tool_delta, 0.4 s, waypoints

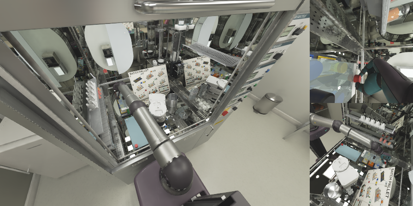R -356 671 837, 12 76 64, -97 -6 25, 10, tips 15 28 124, 16 60 125, 6 45 63, -10 43 56, -22 42 50. Base. Camera 784, 0 72 70, 100 0 0

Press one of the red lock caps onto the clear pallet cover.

R506499507500500500490t501520493i503481492m500500501r500500500l500500500 B500500500
